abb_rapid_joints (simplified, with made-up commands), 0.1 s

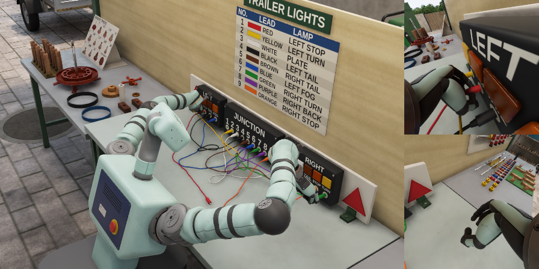R joints 151 89 -112 114 -125 109 -76, 547 -306 994, 33 31 -89, 17 -95 -26, 11, tips 14 23 90, 14 56 91, 5 36 62. L joints 107 69 -112 40 -110 53 -83, 739 609 852, 57 -4 -82, 1 -100 5, 2, tips 10 -28 89, 16 -46 92, 6 -38 52. Torso joints 98. Base. Camera -388 -1124 1918, 47 73 -50, 84 -54 0
T_ROB_R: MoveAbsJ [150.6,89.3,-112.1,114.3,-124.6,108.5,-76.5], v10, fine, tool0;
T_ROB_R: g_MoveTo 10.7;
T_ROB_R: Set_thumb [14.0,22.7,90.0];
T_ROB_R: Set_index [14.4,55.8,91.2];
T_ROB_R: Set_middle [5.2,36.3,61.9];
T_ROB_L: MoveAbsJ [106.7,69.3,-112.1,39.7,-109.5,53.1,-83.2], v10, fine, tool0;
T_ROB_L: g_MoveTo 1.6;
T_ROB_L: Set_thumb [10.0,-27.7,89.1];
T_ROB_L: Set_index [15.5,-46.4,91.7];
T_ROB_L: Set_middle [5.7,-37.5,52.5];
Set_torso [98.4];
Set_base [0.0,0.0,0.0];

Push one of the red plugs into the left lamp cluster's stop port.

T_ROB_R: MoveAbsJ [150.3,89.2,-112.2,114.0,-124.5,108.2,-76.5], v20, fine, tool0;
T_ROB_R: g_MoveTo 11.4;
T_ROB_R: Set_thumb [14.0,22.1,90.3];
T_ROB_R: Set_index [14.2,55.6,91.1];
T_ROB_R: Set_middle [5.0,36.6,62.0];
T_ROB_L: MoveAbsJ [106.9,69.0,-112.2,39.9,-109.6,53.2,-83.4], v50, fine, tool0;
T_ROB_L: g_MoveTo 0.0;
T_ROB_L: Set_thumb [16.8,-45.5,80.1];
T_ROB_L: Set_index [19.5,-28.8,79.9];
T_ROB_L: Set_middle [5.7,-37.1,52.8];
Set_base [0.3,0.1,0.0];
